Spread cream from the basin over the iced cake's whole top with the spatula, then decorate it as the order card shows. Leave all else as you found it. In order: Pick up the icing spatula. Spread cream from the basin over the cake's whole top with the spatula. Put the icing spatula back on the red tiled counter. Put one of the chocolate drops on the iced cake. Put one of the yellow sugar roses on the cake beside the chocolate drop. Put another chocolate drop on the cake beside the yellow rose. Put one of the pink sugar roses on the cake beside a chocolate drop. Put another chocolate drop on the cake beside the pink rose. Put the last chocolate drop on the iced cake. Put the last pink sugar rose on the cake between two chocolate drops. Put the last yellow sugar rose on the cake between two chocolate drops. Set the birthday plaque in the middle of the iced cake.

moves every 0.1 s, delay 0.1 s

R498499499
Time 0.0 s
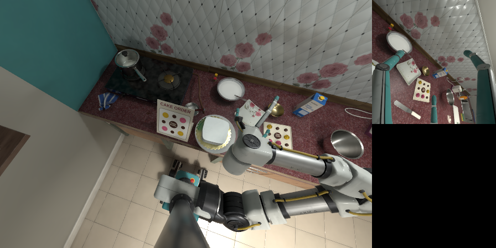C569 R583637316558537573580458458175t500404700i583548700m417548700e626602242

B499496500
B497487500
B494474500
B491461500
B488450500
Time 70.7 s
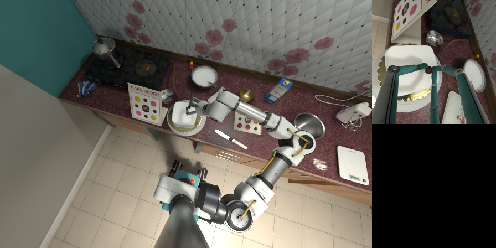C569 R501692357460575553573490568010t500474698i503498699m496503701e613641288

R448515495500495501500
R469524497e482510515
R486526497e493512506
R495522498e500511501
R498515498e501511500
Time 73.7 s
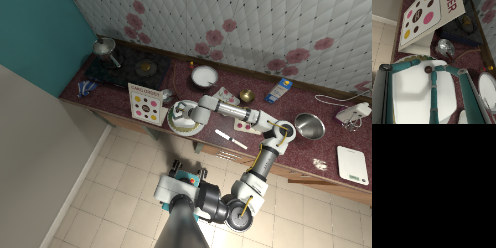C569 R488702356457575551570491571031t500451700i507504700m493504700e604645296

R516466501501503500500
R534468502500506500500
R556480503500509500500
R573492505500512500500
R582503506500513500500e549507449
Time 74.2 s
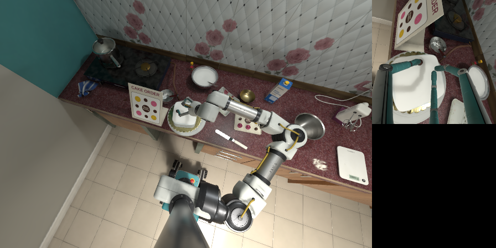C569 R504692358462574555575490565031t500451700i507504700m493504700e615641287

R585508506500514500500e548509445
R585512506500514500500e542511445
R585516505500514499500e538515445
R584520506500514499500e533515446
R584523506500513499500e528516447
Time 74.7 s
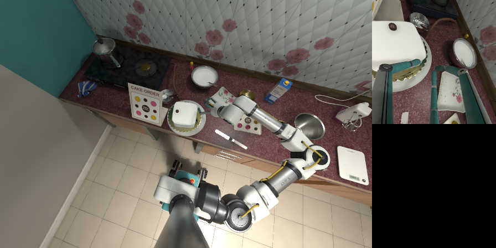C569 R540697361473574562587491549031t500451700i507504700m493504700e631645265

R583527506500513499500e524516449
R582530506500513499500e520516452
R581532506500513500500
R580533506500514500500
R580534506500514500500
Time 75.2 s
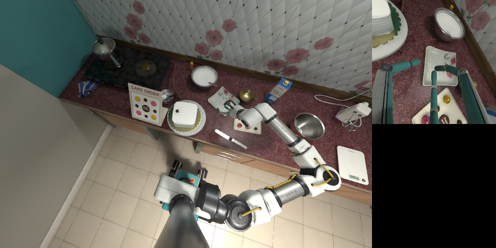C569 R574710365485574565594491533031t500451700i507504700m493504700e639652247

R579534506500513499500
R575532506500512499500
R568529505500511499500
R553522503500509499500e503505486
R537515502500507499500
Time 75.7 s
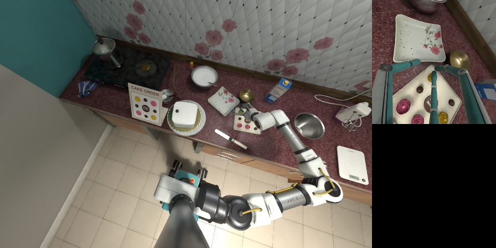C569 R604723368496574567598491517031t500451700i507504700m493504700e641657238

R522508501
R511504500
hold
hold
hold
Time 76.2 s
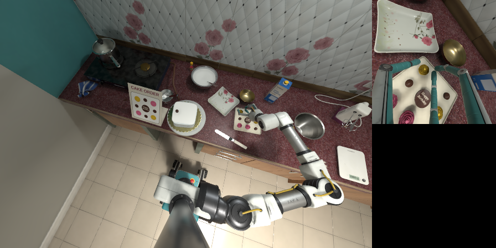C569 R610725368498575567599490513031t500451700i507504700m493504700e641657237

hold
hold
hold
R498498500
hold
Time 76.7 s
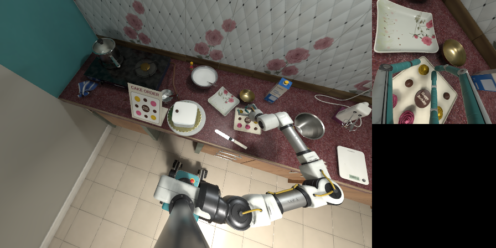C569 R610725368499575567599490513031t500451700i507504700m493504700e641657237

hold
R498498499
hold
hold
R499509499501500501500t500505500i495497500m505497500
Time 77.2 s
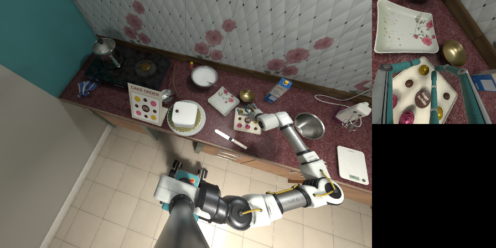C569 R610725368499575567599490513031t500451700i507504700m493504700e641657237

R499520499
R500524499t500505500
R499520500t500505499
R499512499t500505500
Rt500505500
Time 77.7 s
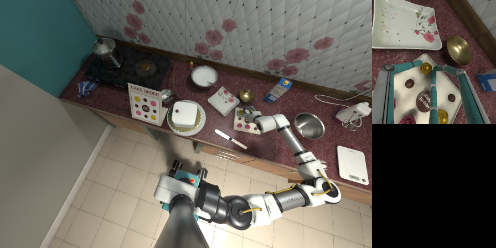C569 R610733368498574567599491513022t500459699i505502701m495502701e641660237

Rt500502500i494498498m505498498
Rt500505499i489495496m510495496
Rt500510498i484492493m515492493
Rt500511498i483492492m516491492
Rt500511498i483492492m517491492
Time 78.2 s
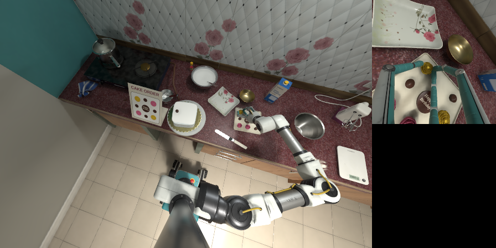C569 R611733368498574567599491513019t500461699i504499700m496502700e641660237

hold
Rt500507499i487496495m513493495
Ri486495495
R499493500
R499481500t500509499i485494494m515491494
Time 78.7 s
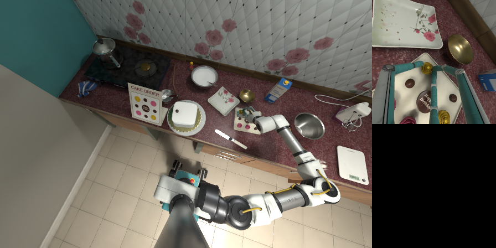C569 R611733368498574567599491513019t500461699i504499700m496502700e641660237

R491466500t500507499i486495494m513492494
R478452500500499500500i487496495
R459448499500497500500e499483509
R440451499500495500500
R427455499500494500500
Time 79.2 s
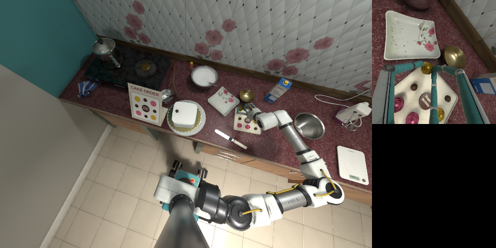C569 R600717368496574567598491516019t500461699i504499700m496502700e640654239

R420458499499494500500
R417460499499494500500
R416462499500494500500e485482543
R415465499500493500500e481481547
R414468498500493500500e476479550
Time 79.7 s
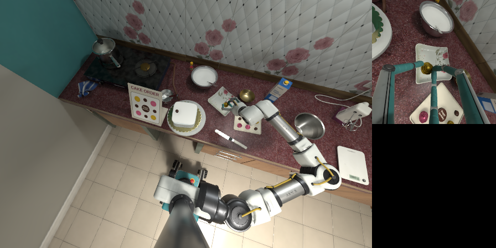C569 R567701368490574567597491524019t500461699i504499700m496502700e635648256

R412473498500493500500
R412477499500493500500
R410483498500493500500
R410487498500493500500
R409490498500493500500e450487555
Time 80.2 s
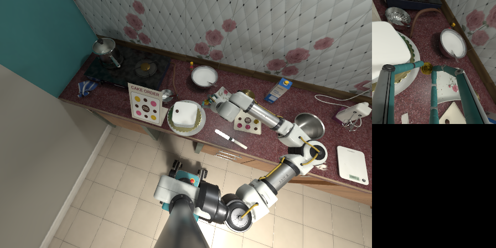C569 R531693367484574565594491533019t500461699i504499700m496502700e621641279

R409493498500493500500e447487552
R413497498501493500500
R420503499501494500500
R438512499500495500500
R461523498
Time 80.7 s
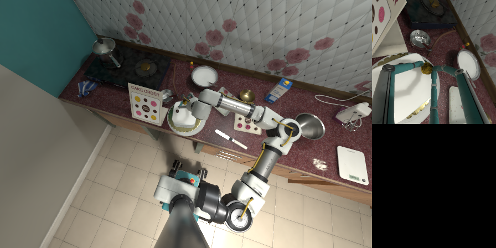C569 R498692367478574563590491542019t500461699i504499700m496502700e600637298

R482527498
R494524498
R498516499
hold
hold
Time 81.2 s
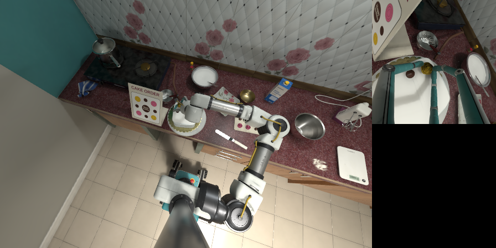C569 R494701366477574563590491543019t500461699i504499700m496502700e597642301

hold
hold
hold
hold
hold
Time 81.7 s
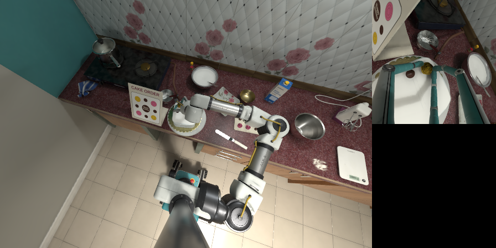C569 R494701366477574563590491543019t500461699i504499700m496502700e597642301

R499500500
hold
hold
R499499499
hold
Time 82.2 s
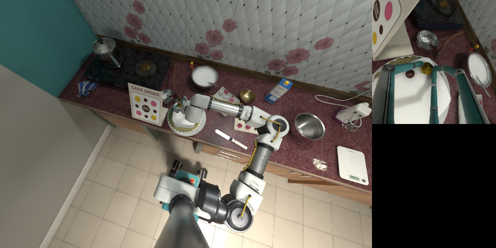C569 R494702367477574563590491543019t500461699i504499700m496502700e597642301

hold
Rt500492500i502504499m497502499
Rt500491501
Rt500491500
Ri502503500m499501500
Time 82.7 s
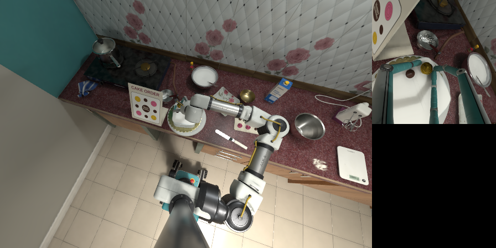C569 R494702366477574563590491543028t500453700i506503699m493504700e597642301

Rt500499500
Rt500501500m499500500
hold
Rt500501500
hold
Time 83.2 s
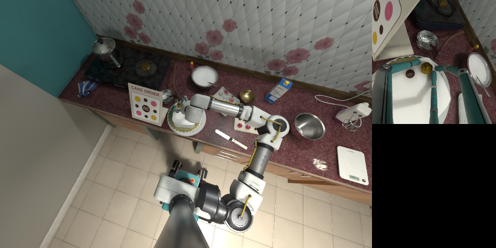C569 R494702366477574563590491543030t500452699i507504699m492504700e597642301

hold
R499488499
R502476499
R515468499
R532469499
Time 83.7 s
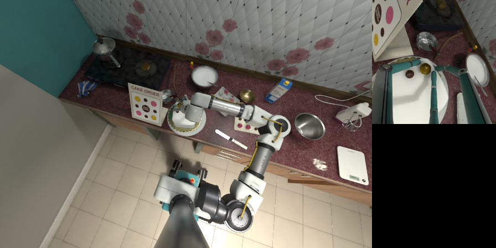C569 R496696366477574563590491543030t500453699i507504699m492504700e598639300

R554480498
R570491497500501500500e558505454
R579501496e561511446
R583505496e559513440
R583507496500501500500e554516437
